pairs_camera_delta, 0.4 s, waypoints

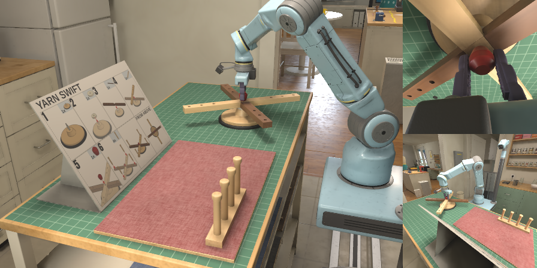R 152 -145 1458, 3 92 40, -21 39 -90, 29. Base. Camera 551, -2 -92 -40

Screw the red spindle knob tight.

position x=+10 y=+1 z=-6 rotation rx=+0.8 ry=+36.8 rz=+16.0 grip=-10 | base forward=+0 left=+1 turn_left=+0.0
